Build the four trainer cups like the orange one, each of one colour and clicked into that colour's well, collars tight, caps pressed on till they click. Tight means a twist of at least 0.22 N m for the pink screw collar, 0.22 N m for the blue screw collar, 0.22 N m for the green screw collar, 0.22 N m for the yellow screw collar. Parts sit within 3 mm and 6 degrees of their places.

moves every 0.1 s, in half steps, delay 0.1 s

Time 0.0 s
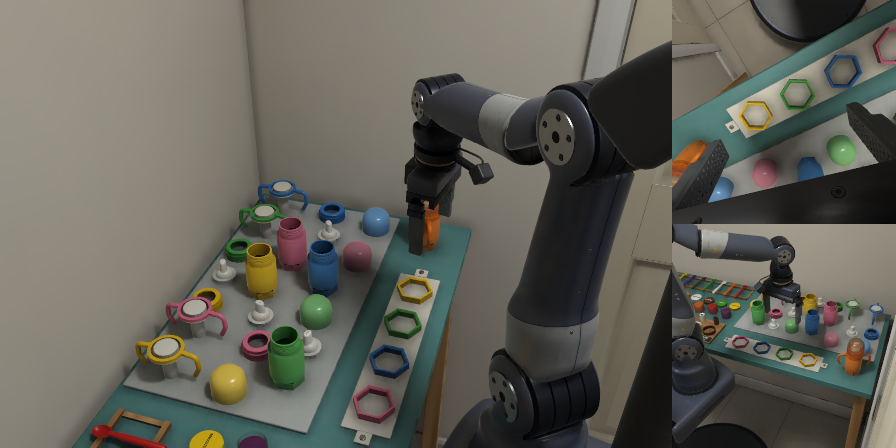C536 R535671479500600500452500412110e563585403

hold
B501496501
B503487502
B505474503
B508461505
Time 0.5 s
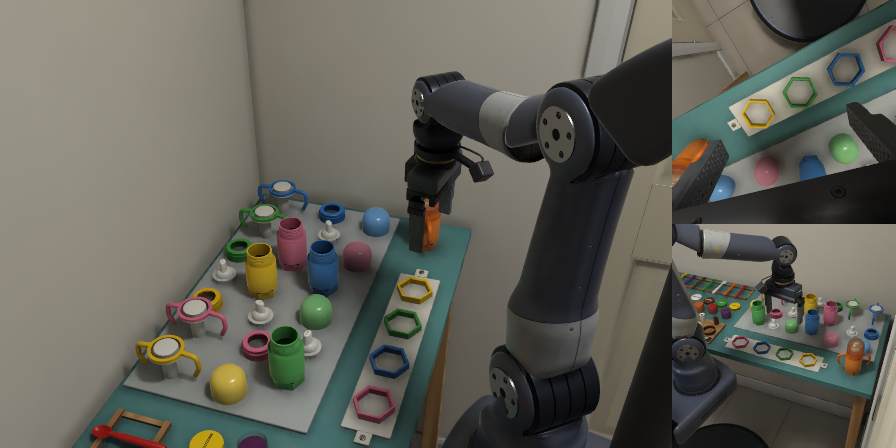C536 R535671482500600500452500412110e564585406

B510451507
B512444508
B513441508
B513438509
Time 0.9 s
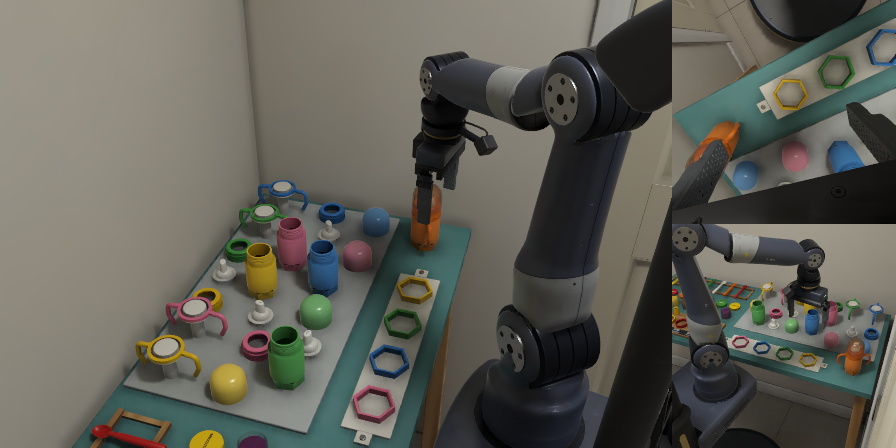C536 R540671503500600500454500411110e569585425

B513440509
B512446508
B510453507
B507463505
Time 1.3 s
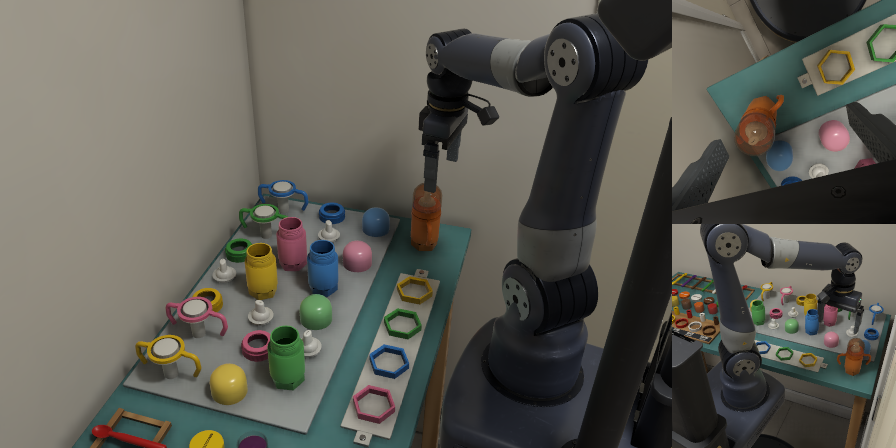C536 R545671527500600500456500410110e576585450

B505474503
B503488502
hold
hold
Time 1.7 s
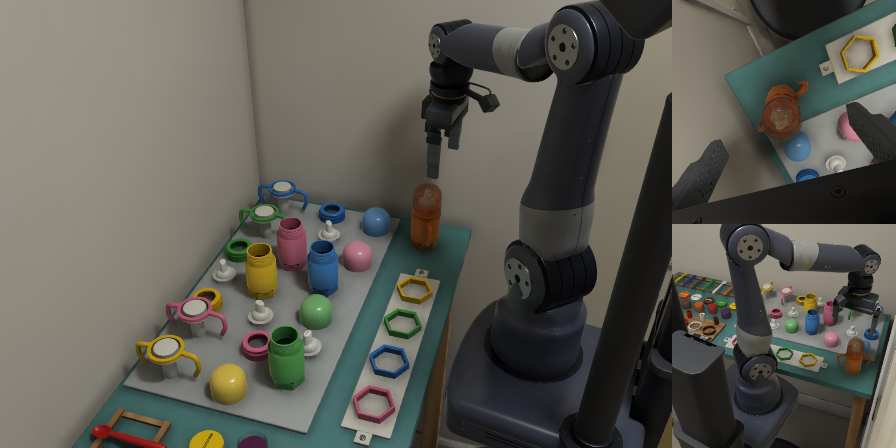C536 R546671535500600500457500410110e579585461

hold
hold
hold
hold
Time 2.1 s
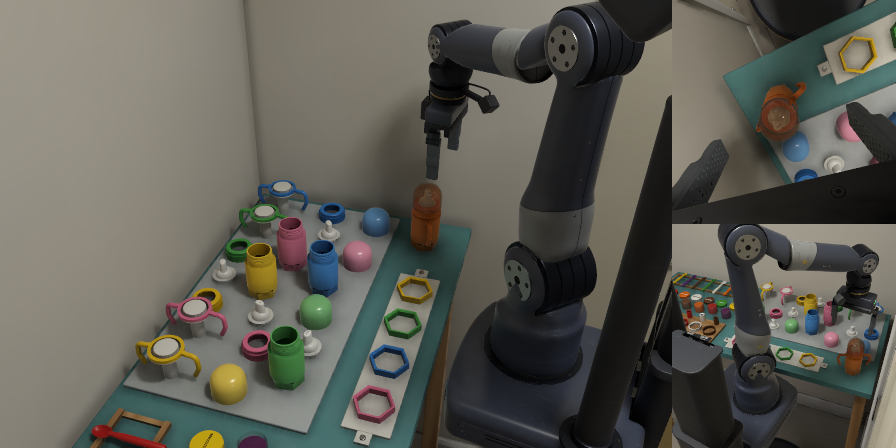C536 R546671535500600500457500410110e579585461

R487488493
R471480484
R445496471
R426520461500502500462
R419536456
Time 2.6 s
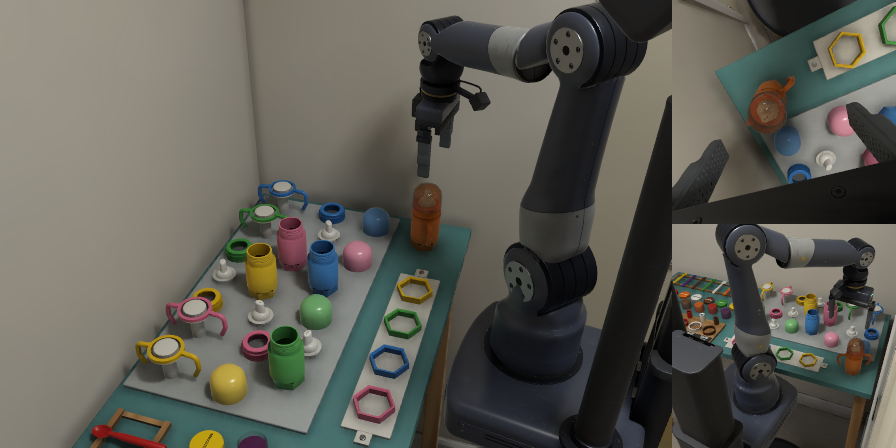C536 R537670531501600500457500410110e579585461

R419540456499502503460
R419544456499502503463
R419544456
R419544456
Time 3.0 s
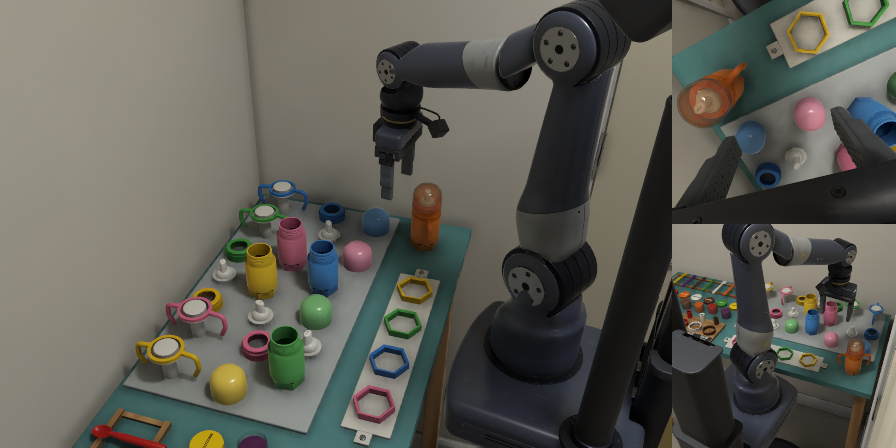C536 R522678522500600500456500410079e575586465

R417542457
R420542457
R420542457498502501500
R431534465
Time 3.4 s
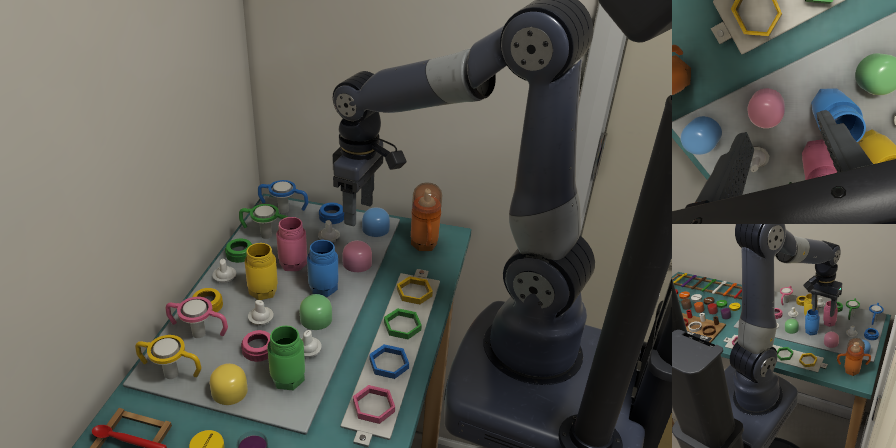C536 R503687513500600500456501410060e565587470

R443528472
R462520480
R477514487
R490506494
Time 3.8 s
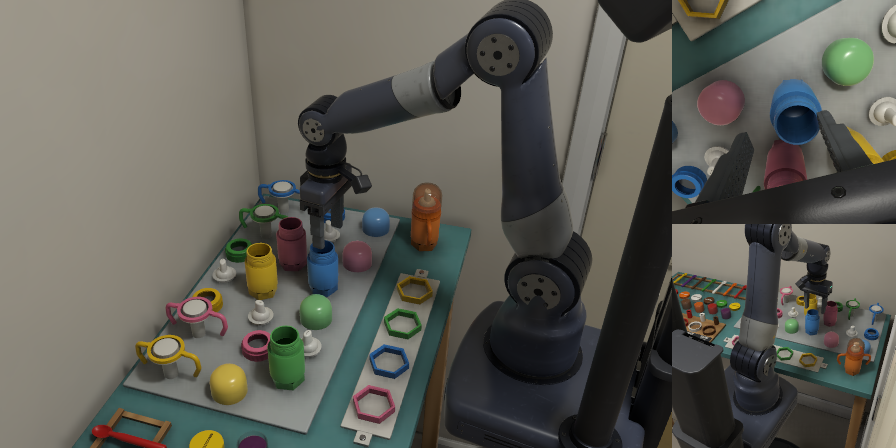C536 R491694506501600500455500411060e555590473

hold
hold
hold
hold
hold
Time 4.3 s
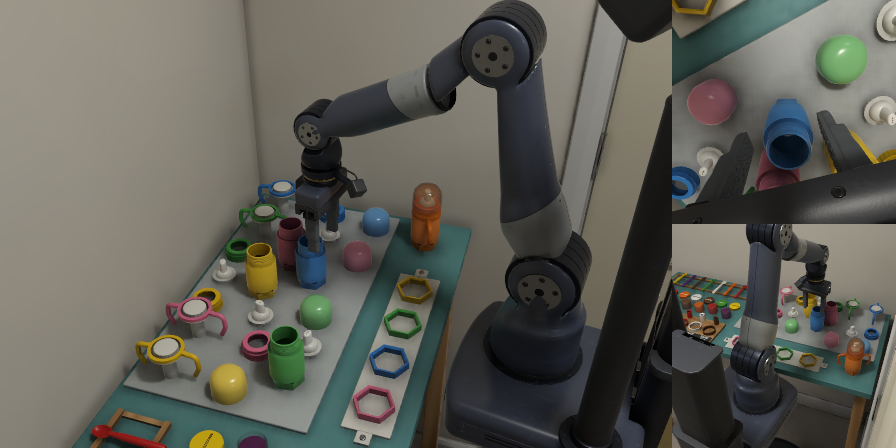C536 R489695505500600500455500411060e554590473

R503498501
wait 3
R496482505
R490472508
R480490513
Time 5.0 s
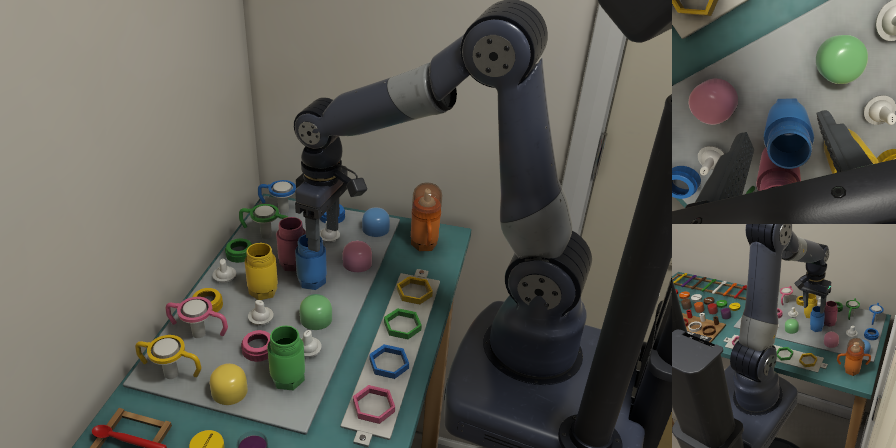C536 R489693506500600500455500411060e554590473

R472514520500502500500
R476520518
R486514512
R494506506
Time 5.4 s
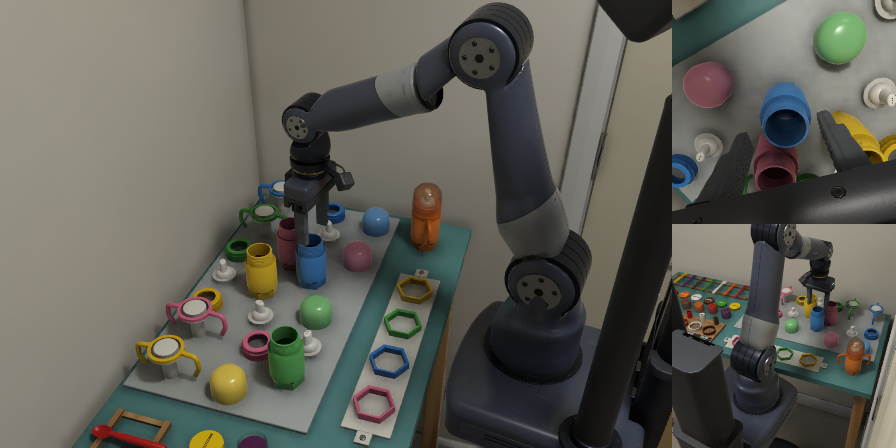C536 R484694509500600500454500411060e549592476

hold
hold
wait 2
R502514499
R502530499
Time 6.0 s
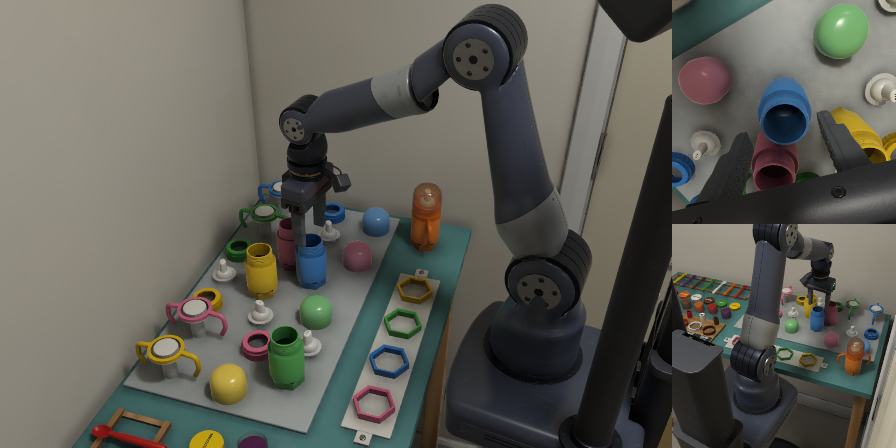C536 R483695510500600500454500411060e548592476

R502534499
R502530499
R502522499
R500512500
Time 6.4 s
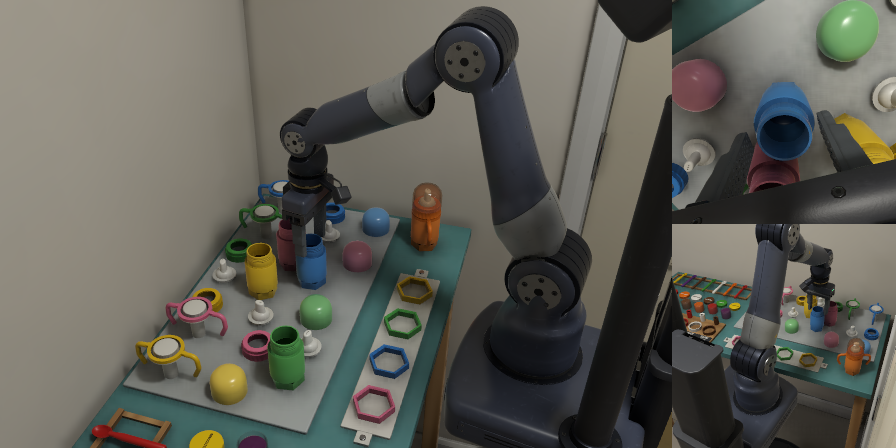C536 R483702510500600500454500411060e545594478

hold
hold
R503498501500500500478
hold
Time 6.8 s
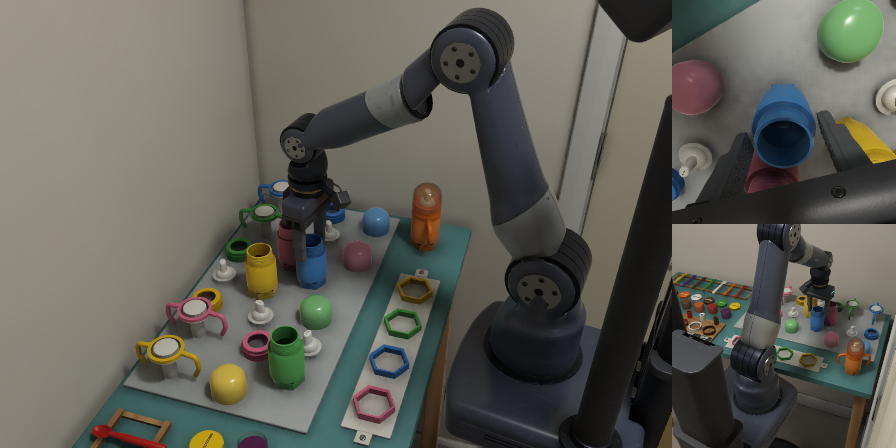C536 R483703510500600500454500411060e544594478

hold
hold
hold
hold
R504476495
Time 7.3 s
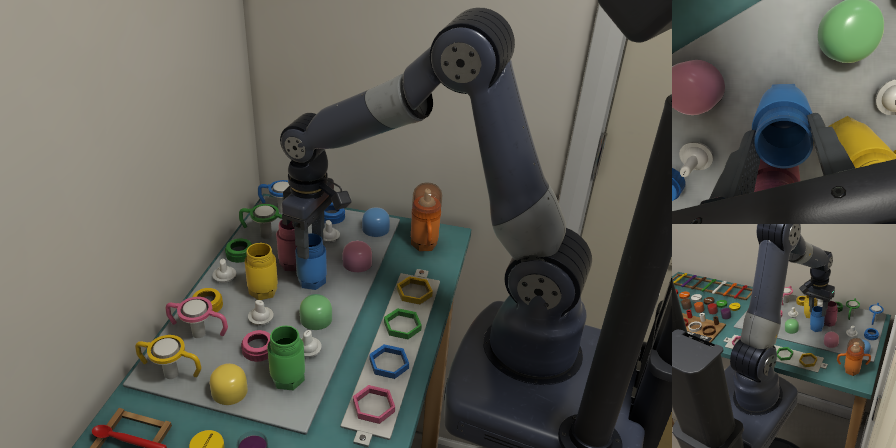C536 R483703510500600500454500411045e544594478

R509452488
R525438463
R542440438500502500500
R553456423500504500500
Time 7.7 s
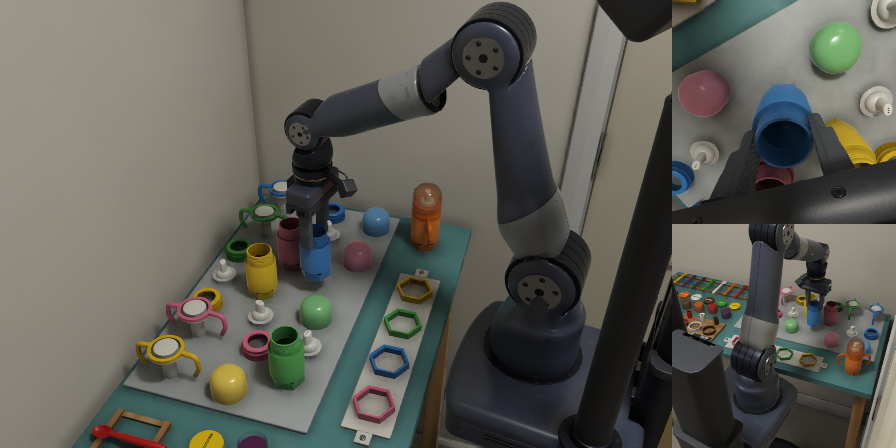C536 R486693504500600500454500411045e551591474

R560474414500504500500
R562488409500504500500
R560496410498504501500
R562500409497504499500
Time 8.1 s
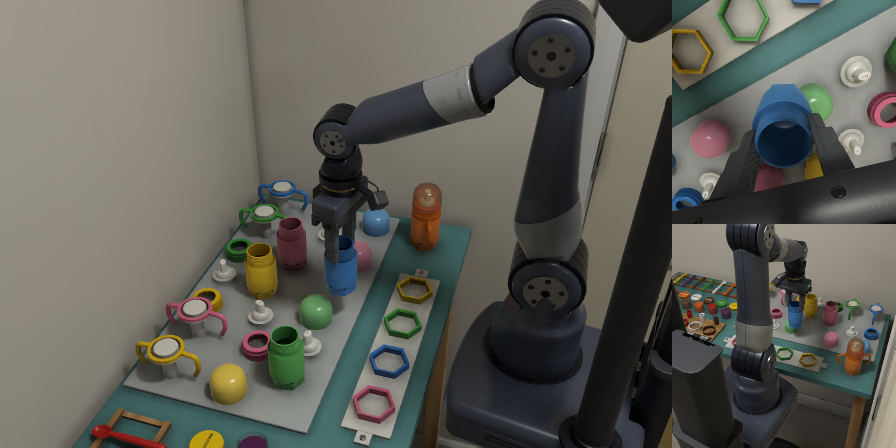C536 R499688485499600501451501413045e568586464

R561504412499504498500
R562512409499504498500
R559520413497504499500
R547530431497504499500
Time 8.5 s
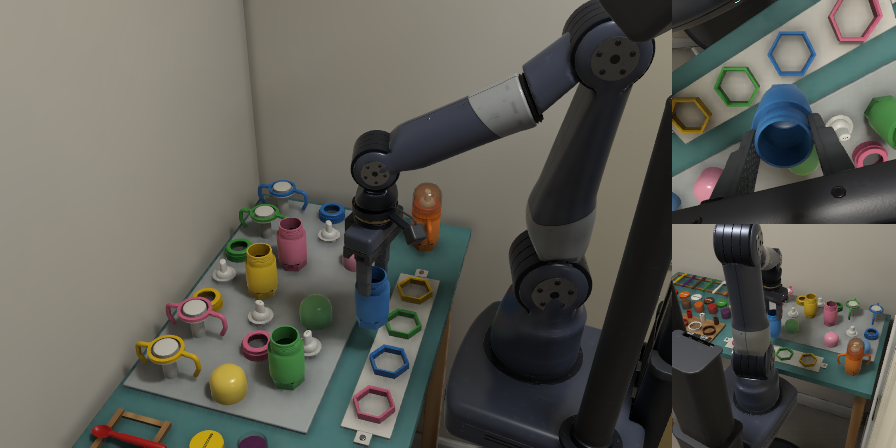C536 R512689465500600501449501414045e583585460

R533540452
R518538474500502500500
R508528489500502500500
R501514497
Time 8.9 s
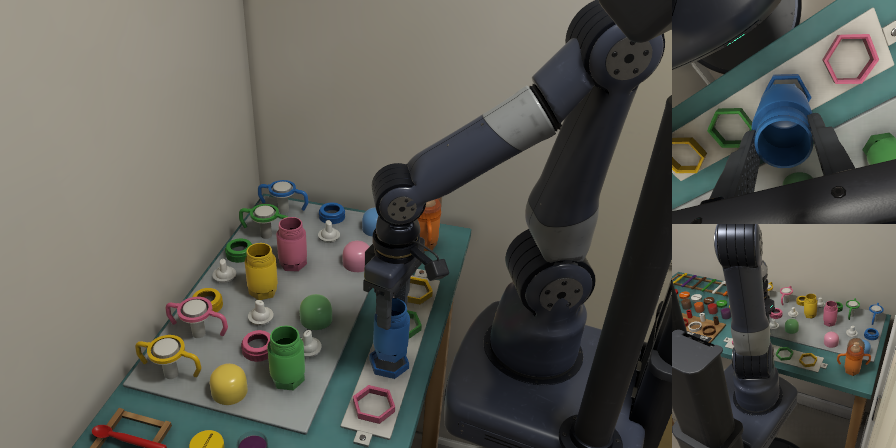C536 R518697456500600501447501415045e585585461

hold
hold
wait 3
R498500501
hold
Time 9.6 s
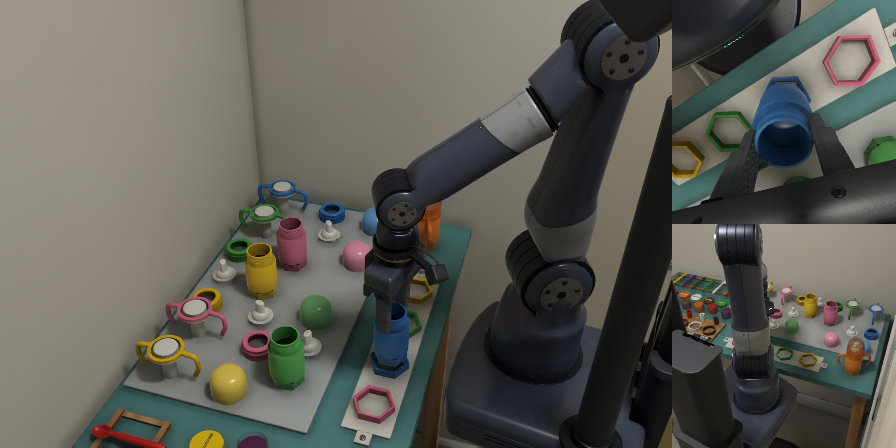C536 R518698456500600501447500415045e583585461

hold
hold
R500508500
R500518500
R500520500
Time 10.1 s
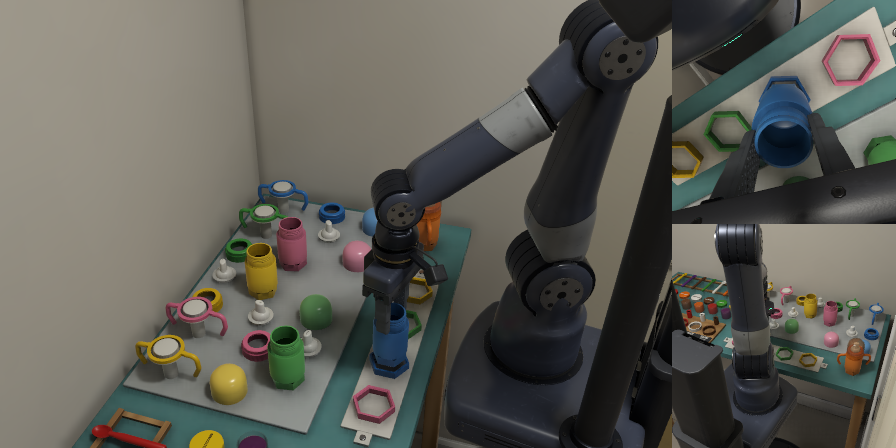C536 R517699455500600501447500415045e582585460

R498518501
R500518500
R501518502
R503522501
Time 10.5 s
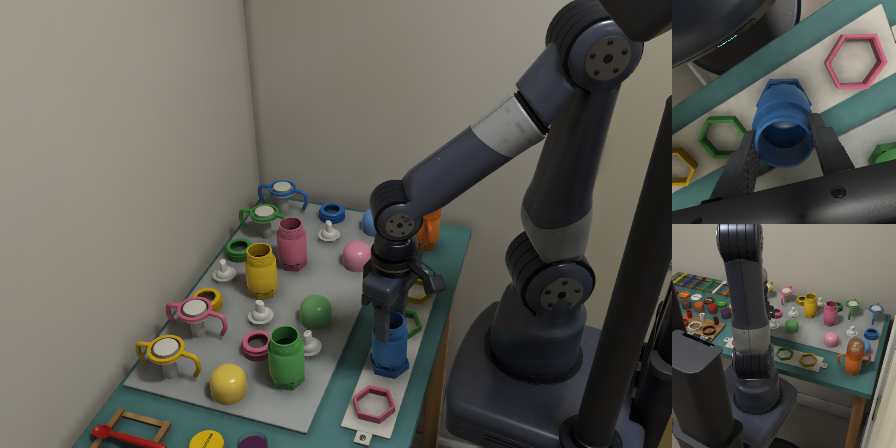C536 R517703455500600501447501415045e578585460

R503528501
R503528501
hold
hold
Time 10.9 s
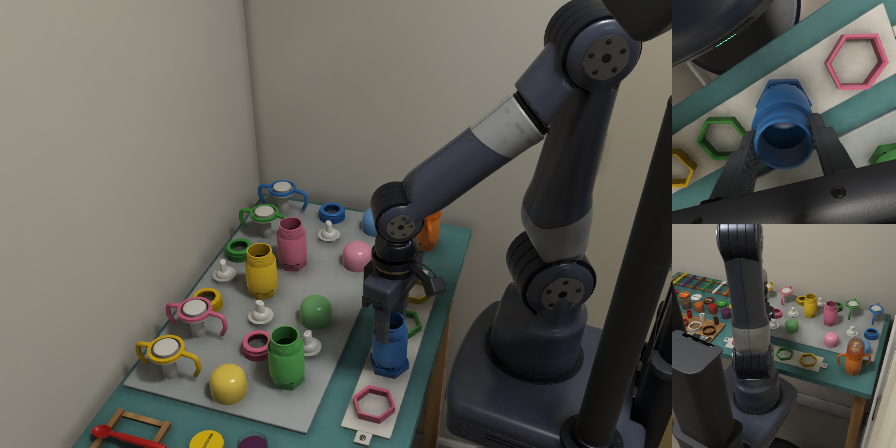C536 R517704455500600501447500415045e577585460

R501512502
R501502502500500500516
R500500500
hold
R500500500
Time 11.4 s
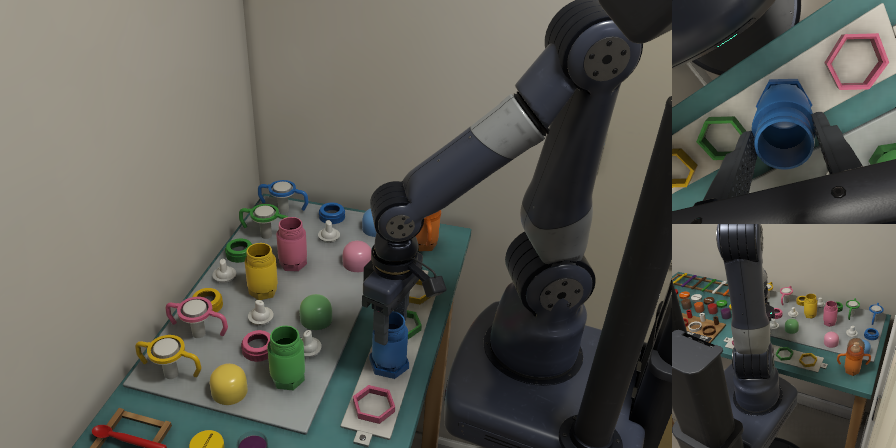C536 R517704455500600501447500415056e578586460

hold
hold
R498478501498498501500
R488458500500496500500
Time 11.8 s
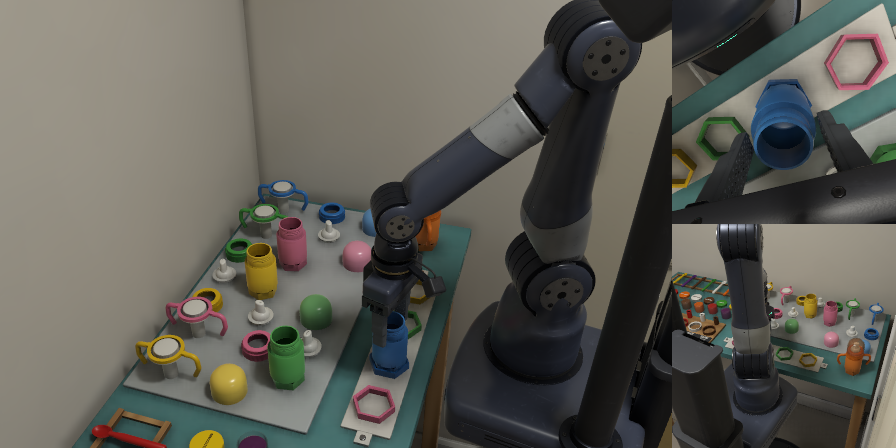C536 R517703455500600501447500415061e578585460

R457456492500494500500
R423466485500492500500
R405482481500490500500
R403494480500490500500
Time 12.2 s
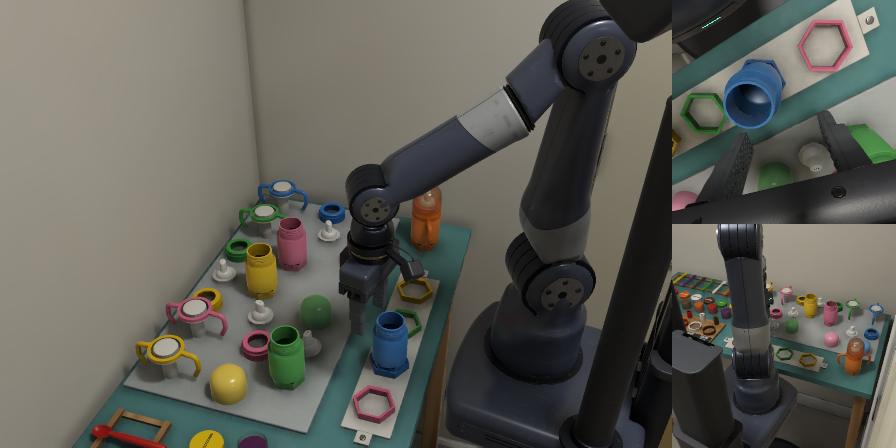C536 R505695453500600500451500413061e576585460

R403500480500490500500
R403500480500490500500
R416500484498492501500
R431500487498494501500
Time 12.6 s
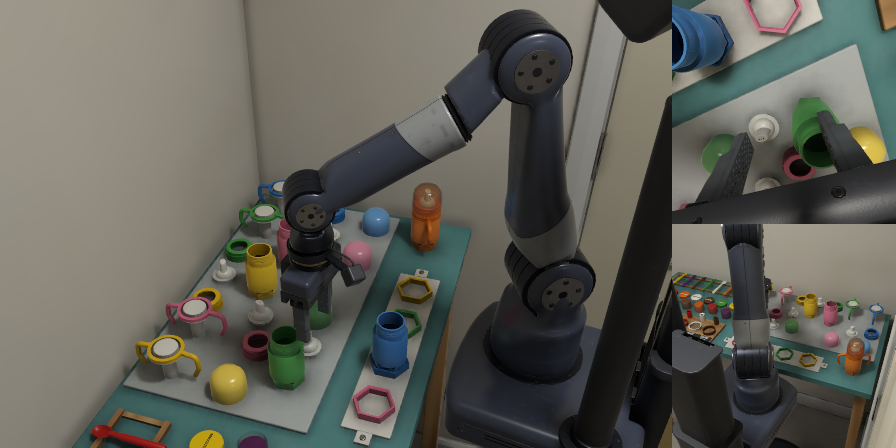C536 R484695449500600501458501409061e557588457

R454498491
R469498494501498502500
hold
R498500501
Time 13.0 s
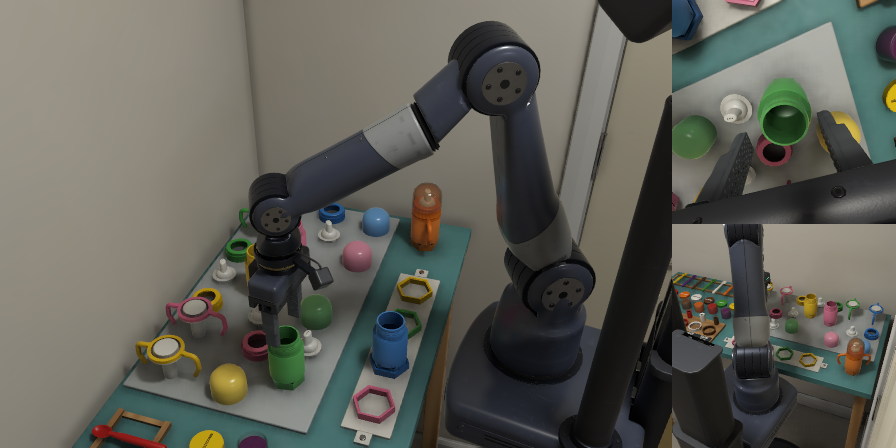C536 R475695447500600501460501408061e547591456

hold
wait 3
R504498503
hold
hold
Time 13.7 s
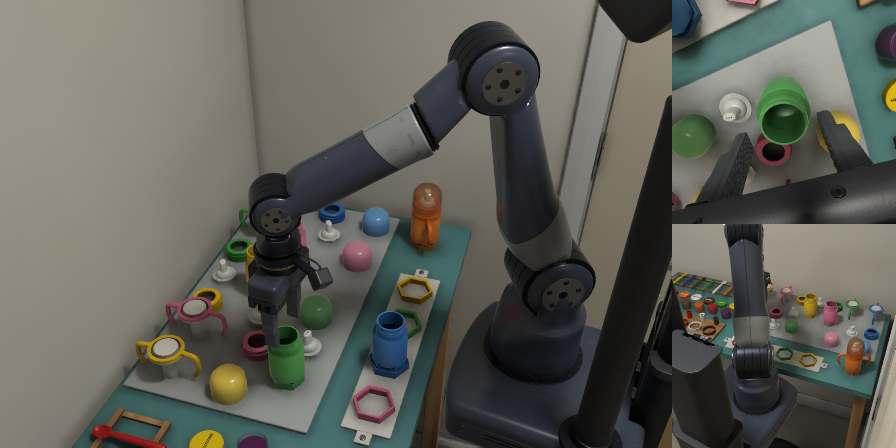C536 R475695447500600501460500408061e547591456

hold
R503514501
R503528501
R503534501
R503532501
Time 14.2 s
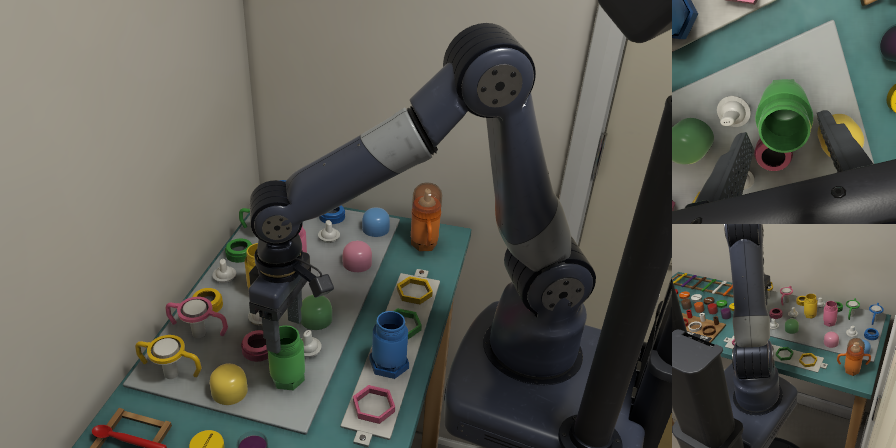C536 R475699447500600501460500408061e546592456

R501522502
R501510502
hold
R503500501
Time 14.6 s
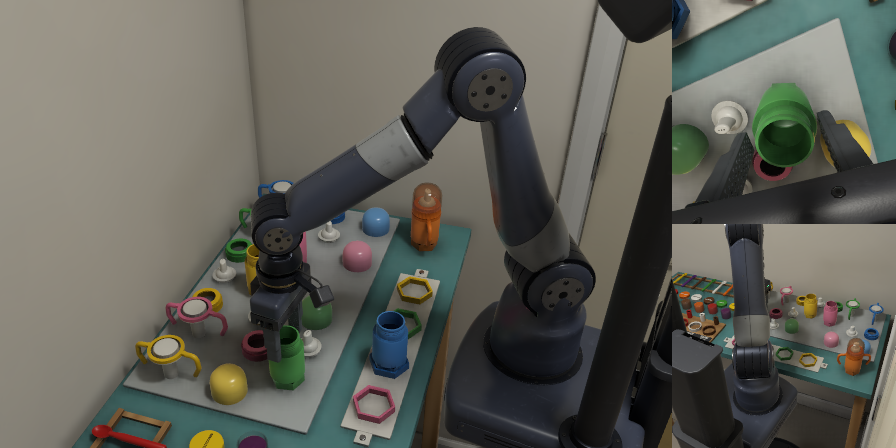C536 R475703447500600501460500408061e543593455

R503500501500500500477
hold
hold
hold
hold
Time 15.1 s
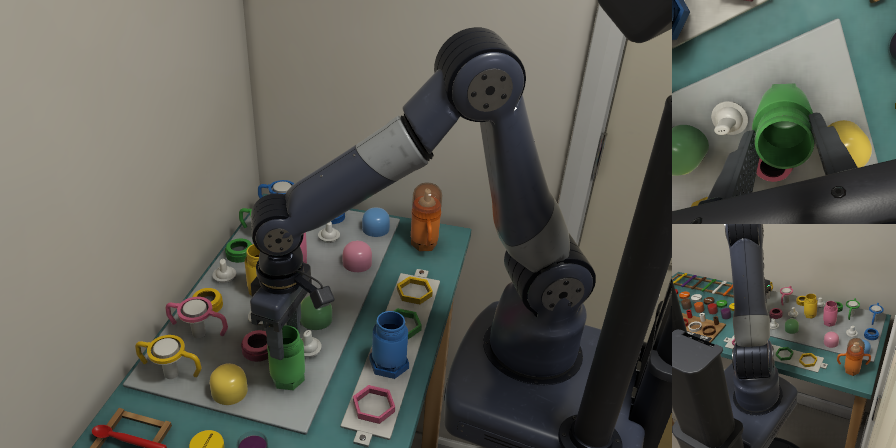C536 R475703447500600501460501408045e543593455

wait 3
R503476501
R505450504498502501500
R512426509498504501500
R523412517500504500500
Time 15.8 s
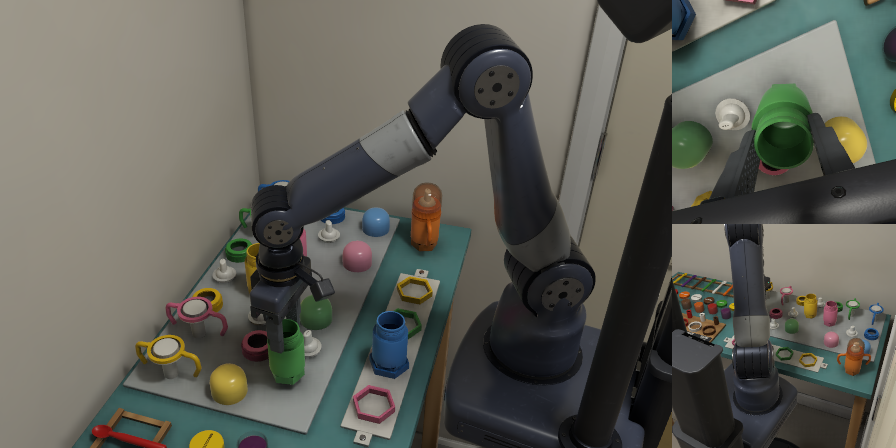C536 R475698447500600500460500409045e546592456

R541414525500504500500
R556426535500504500500
R571446546500506500500
R579464552
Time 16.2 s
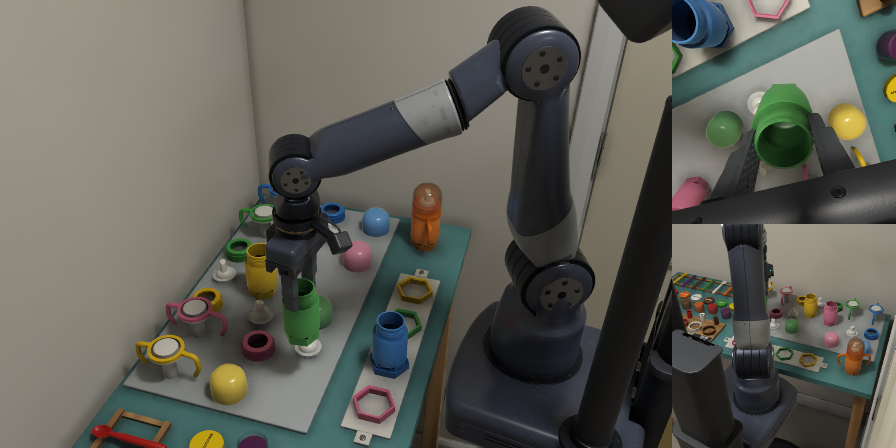C536 R483681452499600500457500410045e562587459

R584482554501504497500
R585494556501506497500
R586502558500506500500
R585508556500506500500
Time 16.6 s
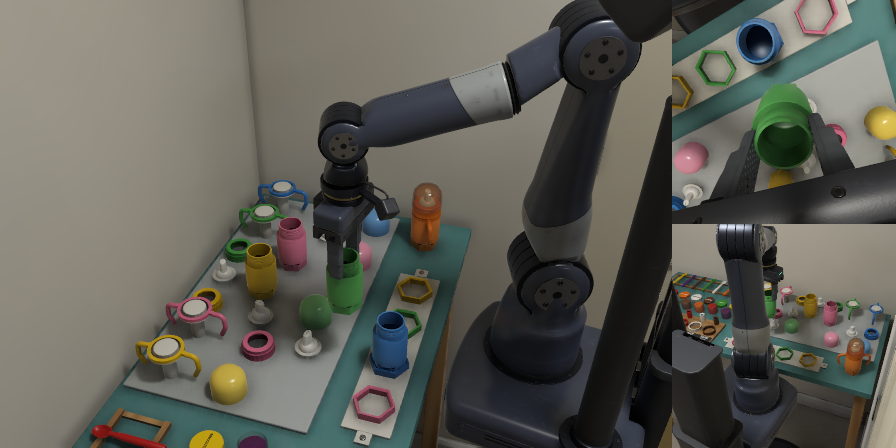C536 R501675464500600500453500412045e581585460

R584516554
R578530551502504499500
R561554540502506499500
R540574528502506499500
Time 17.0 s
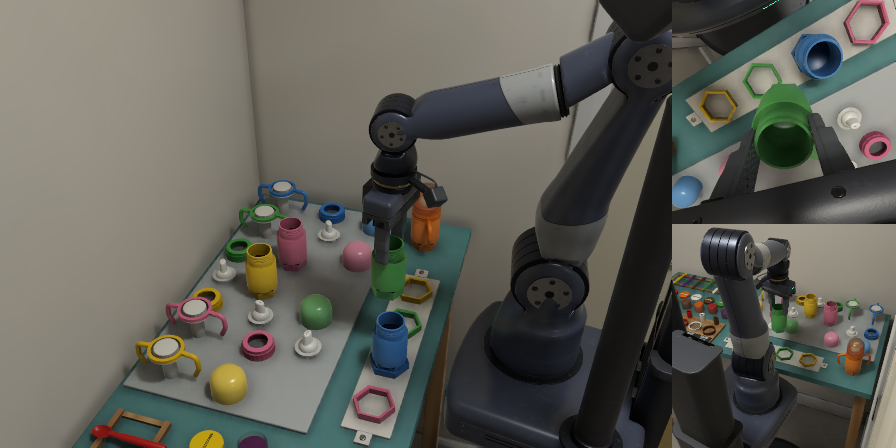C536 R521680476499600499449499414045e596587455

R519576514502504499500
R506566506
R501548502500502500500
R500528500
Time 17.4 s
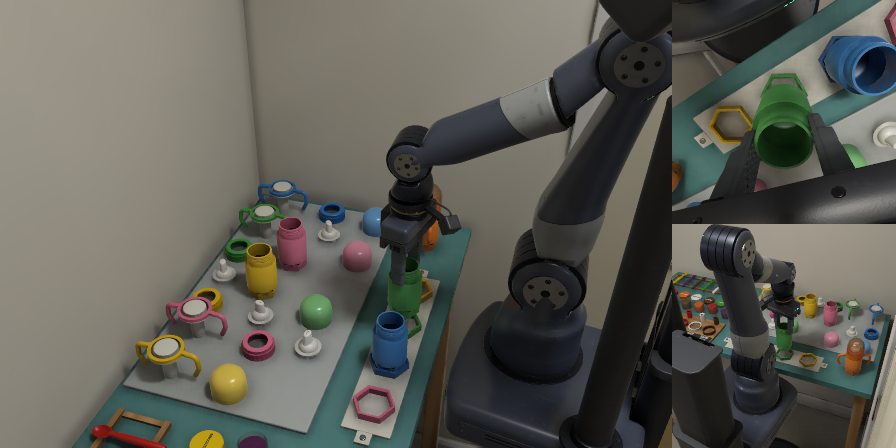C536 R525695479500600500447500415045e590586457

R500512500
R501504502
R501500502
hold
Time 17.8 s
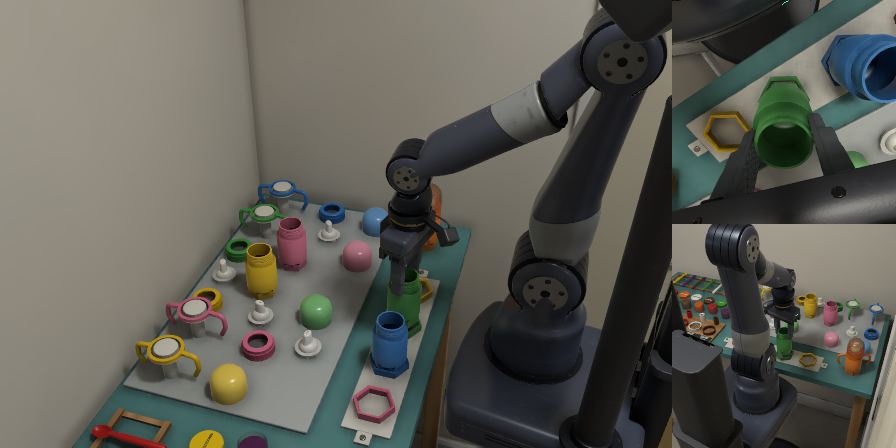C536 R525699479500600500447500415045e587586458

hold
hold
R498500501
R497500499
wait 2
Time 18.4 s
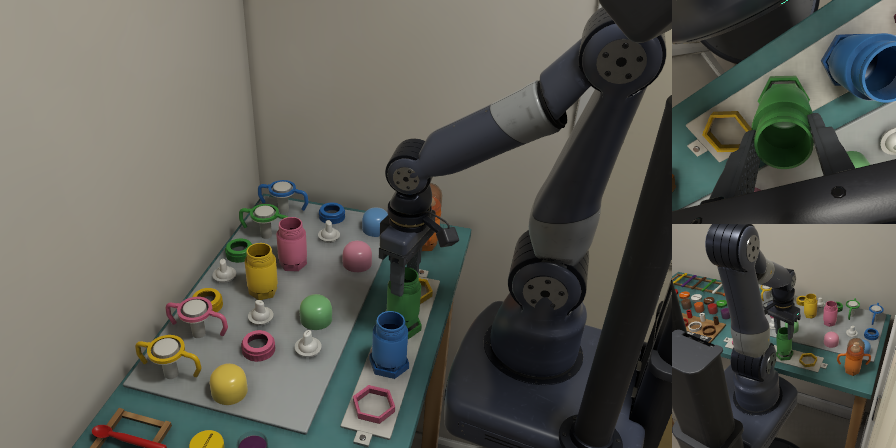C536 R524699479500600500447500415045e587586458

hold
R501508502500502500500
R501516502
R503518501
R503518501
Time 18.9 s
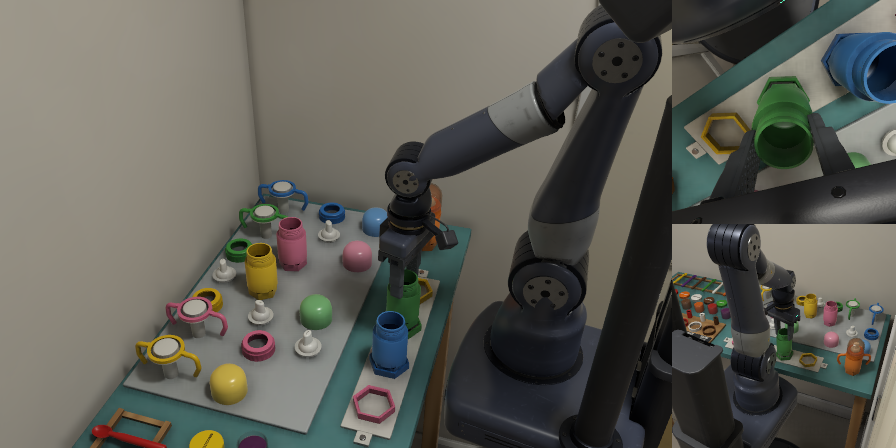C536 R524701479500600500446500416045e584585459

R500520500
R500520500
R502522499
R503528501
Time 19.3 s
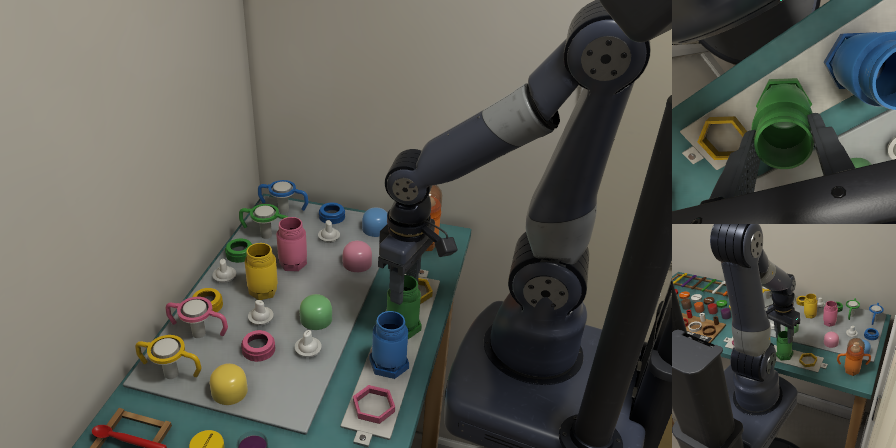C536 R524703479500600500446500416045e582585459

R503528501500500500504
hold
hold
hold
hold
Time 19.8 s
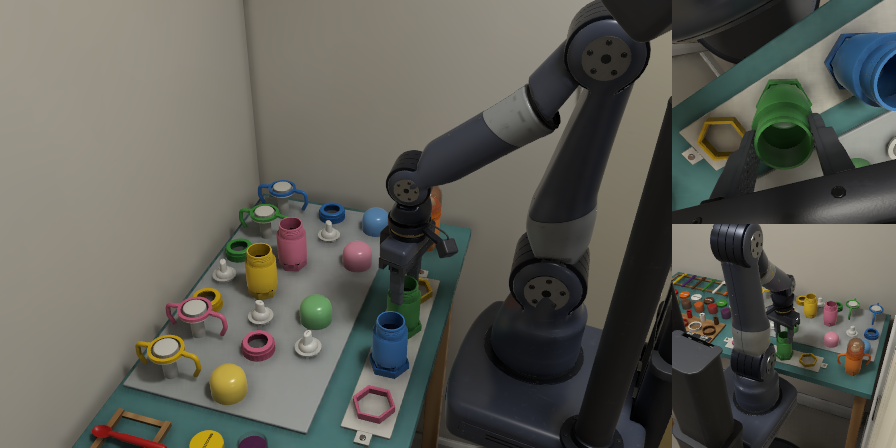C536 R525704479500600501446500416045e582585459

R500514500
R500502500499500498516
R500500500
hold
hold
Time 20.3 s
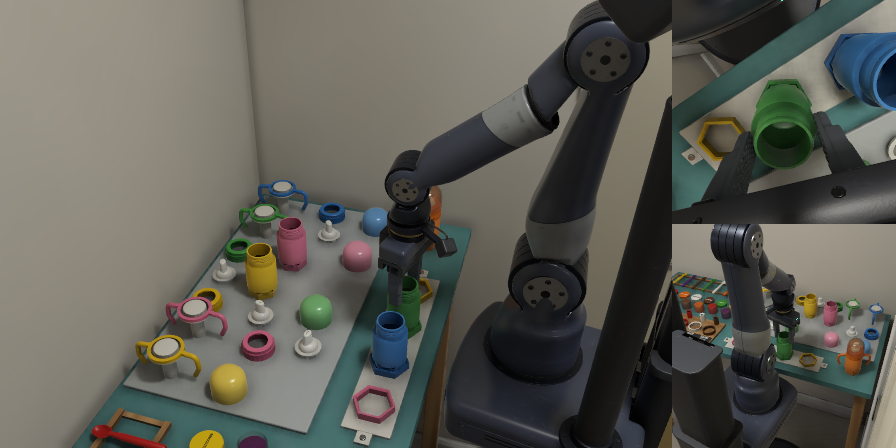C536 R524704479500600500446500416059e582586459

hold
hold
R493478508498498501500
R482460517498496501500
R460456536500494500500
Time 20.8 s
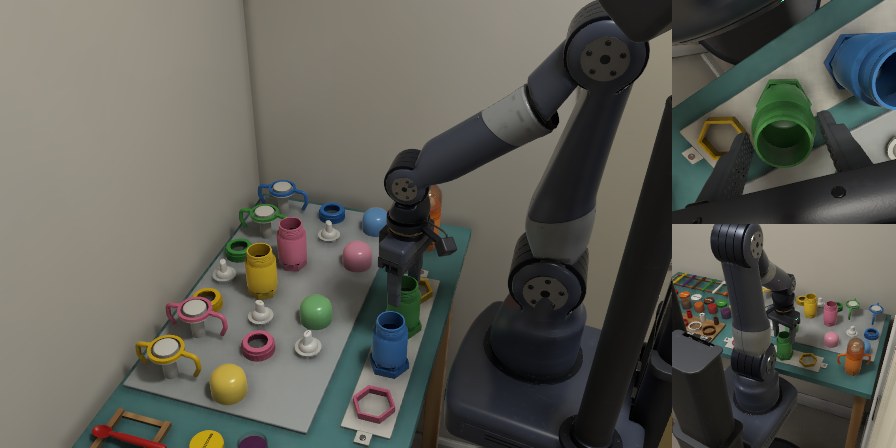C536 R524702479500600500447500415061e583585459

R439464554502490499500
R425478564500490500500
R422492566500490500500
R421500568501490502500
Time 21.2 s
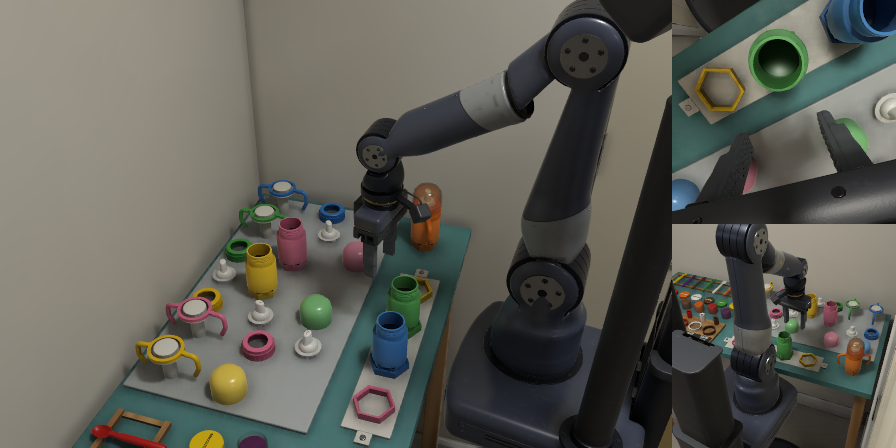C536 R512694489500600499452500412061e575585462

R421502568501490502500
R421500568500490500500
R423500567502490499500
R421502568503490501500
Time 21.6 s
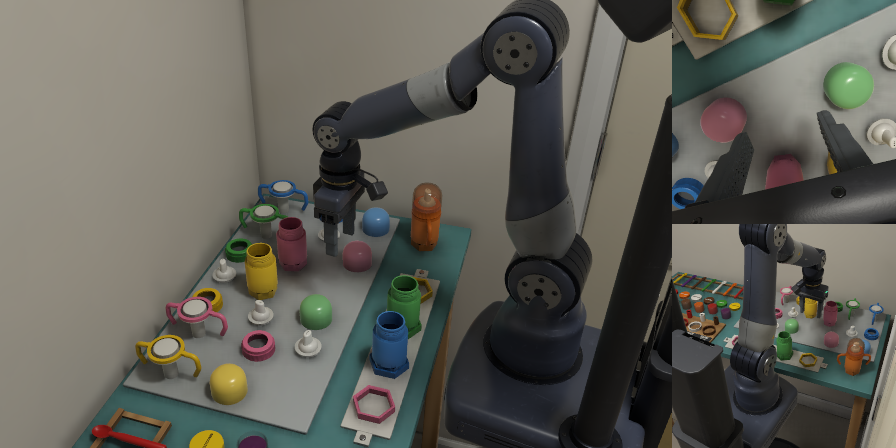C536 R495694504500600499459499409061e558589472

R424502565501490502500
R433500557501492502500
R446500548501494502500
R465500533501494502500
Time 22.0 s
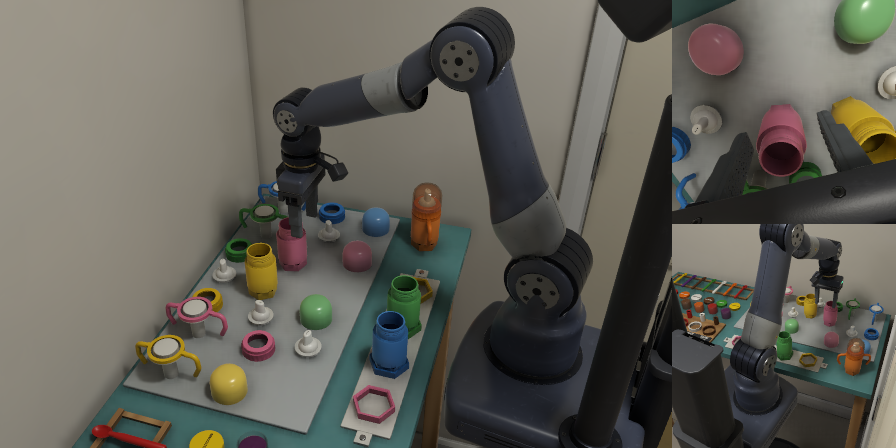C536 R477695520500600500466500406061e541597482

R477500520
R489498508
R499498503500500500500
hold
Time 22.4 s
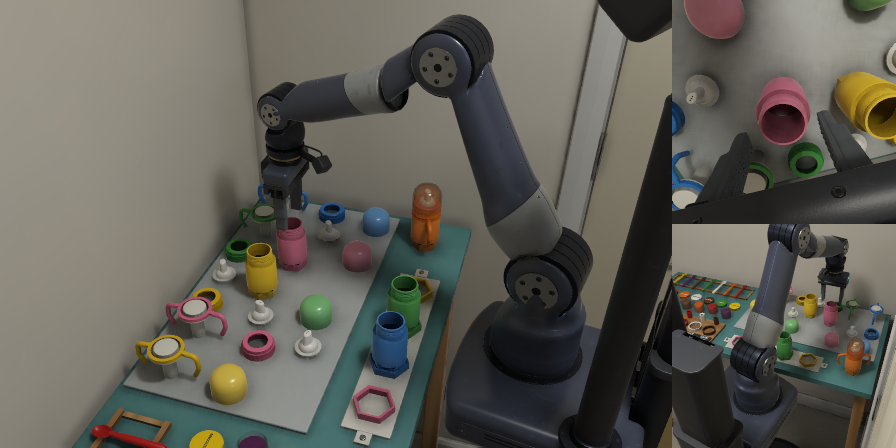C536 R472695524500600500468500405061e539599484

hold
R502500499
hold
hold
R504500498
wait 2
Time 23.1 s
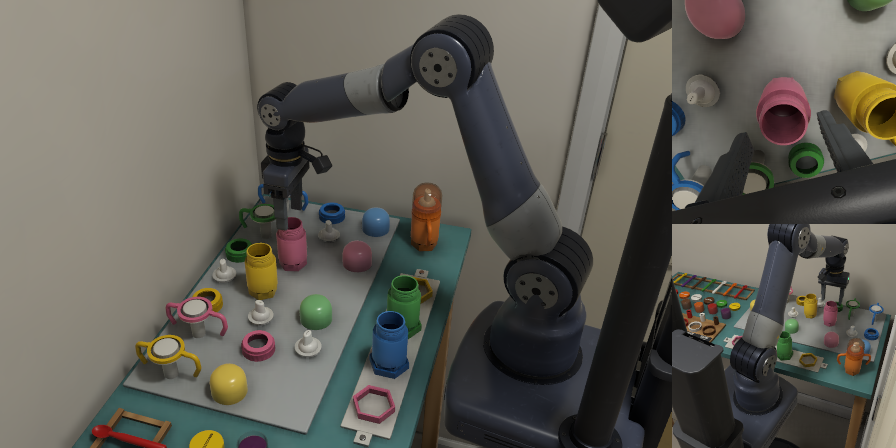C536 R473695524500600500468500405061e539598484

R502498499
hold
R502506499
R502522499
R503532501
R501534502
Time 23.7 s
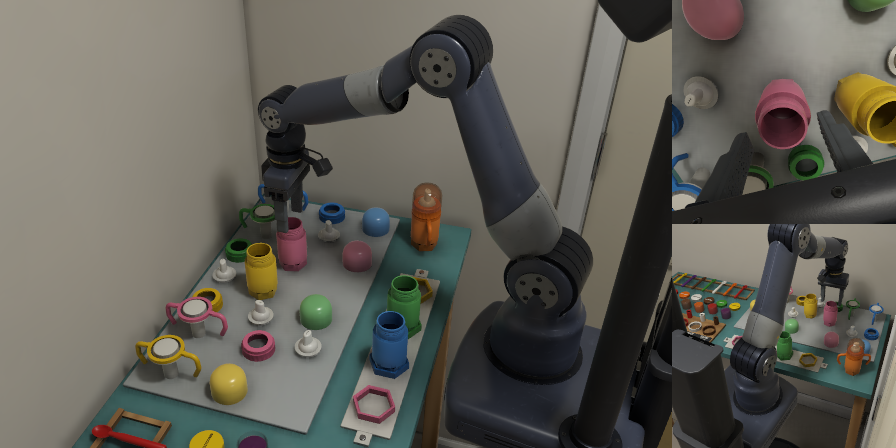C536 R473697523500600500468500405061e538599485

R503528501
R502516499
hold
hold
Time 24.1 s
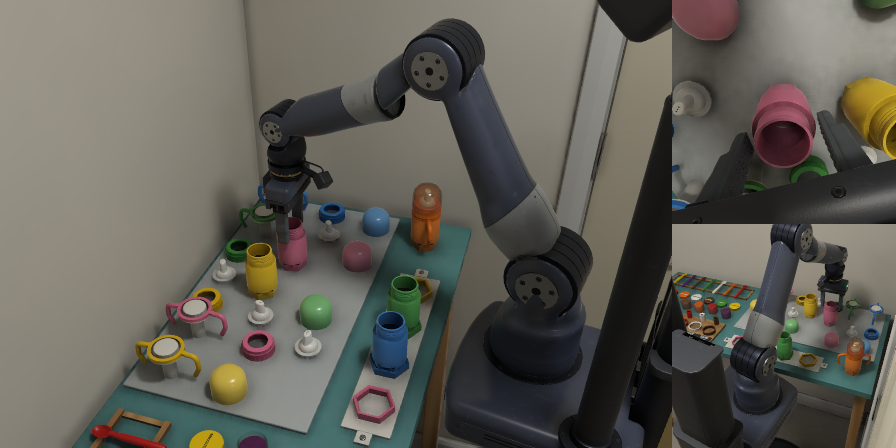C536 R473703523500600500468500405061e536600486

R502500499500500500478
hold
hold
hold
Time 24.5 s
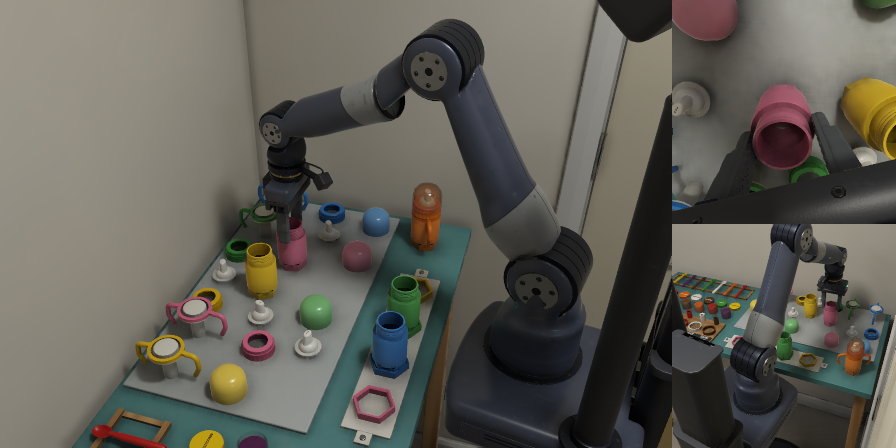C536 R473704523500600500468500405047e536601486

hold
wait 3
R504476495
R509452484500502500500
R521438454500506500500
